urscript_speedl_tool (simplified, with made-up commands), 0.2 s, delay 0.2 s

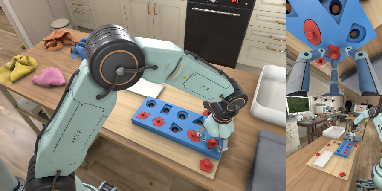R 205 665 393, 0 100 2, 97 0 -23, 34, tips 0 -25 147, 21 12 147, -21 12 146. Base. Camera 1526, -6 71 70, 100 8 0

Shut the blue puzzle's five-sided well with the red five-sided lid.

speedl(in_tool([-0.013, -0.002, -0.075, -0.01, 0.00, 0.26]), a=5)
rq_move(190)
set_thumb([0.000, 0.000, 0.000])
set_index([0.000, 0.000, 0.000])
set_middle([0.000, 0.000, 0.000])
set_base([0.000, 0.000, 0.00])
